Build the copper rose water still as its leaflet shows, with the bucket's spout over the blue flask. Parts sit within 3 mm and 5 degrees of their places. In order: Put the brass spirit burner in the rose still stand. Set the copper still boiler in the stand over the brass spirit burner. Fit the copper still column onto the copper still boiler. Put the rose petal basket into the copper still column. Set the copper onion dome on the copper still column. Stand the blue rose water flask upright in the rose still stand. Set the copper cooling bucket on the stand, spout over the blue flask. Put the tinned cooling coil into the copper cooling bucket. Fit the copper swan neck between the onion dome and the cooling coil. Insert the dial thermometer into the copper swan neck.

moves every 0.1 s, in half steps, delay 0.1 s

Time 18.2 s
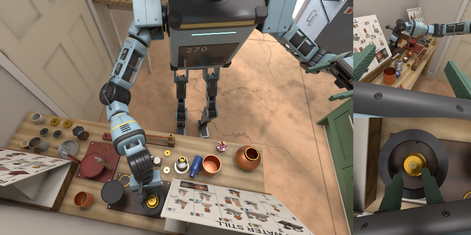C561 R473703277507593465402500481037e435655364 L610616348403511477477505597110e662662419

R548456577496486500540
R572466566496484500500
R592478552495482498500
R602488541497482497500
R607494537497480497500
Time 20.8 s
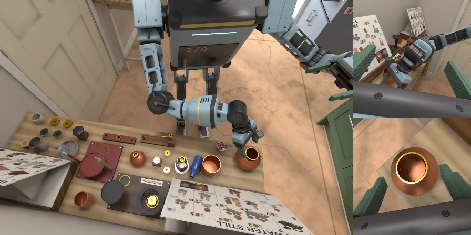C561 R579695322544582463436500423084e481665363 L610616348403511477477505597110e662662419

R517536490
R518534485499500498500
R516530486
R511522491
R505510496
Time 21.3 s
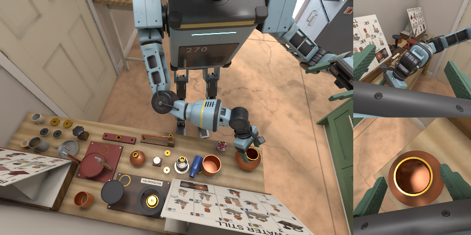C561 R583704320545582463436500423084e486666364 L610616348403511477477505597110e662662419

R502502499
hold
R500500500500500500460
R500500500500500500460
R500500500500500500460
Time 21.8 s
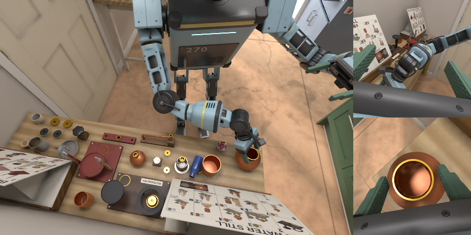C561 R584705319545582463436500423078e486666365 L610616348403511477477505597110e662662419

R500500500500500500460
R500504500500500500490
R500504500500500500490
R500504500501500502490
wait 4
R500486500
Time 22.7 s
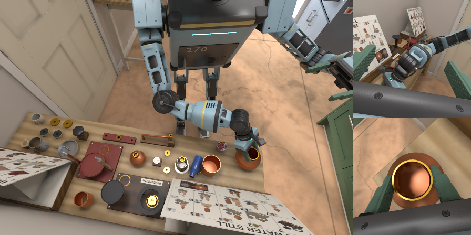C561 R584704319545581463436501423058e486666365 L610616348403511477477505597110e662662419

R498466501
R492438497499502498500
R477428497499504498500
R453426493500508500500
R431430488500510500500e449490486
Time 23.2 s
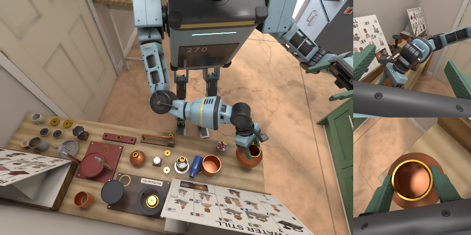C561 R580692319544582463435501424058e484663362 L611616348403511477477505597110e662662419

R416436484499512498500
R407444485500512500500
R403452485500514500500
R401458481498516501500
R399464480500516500500
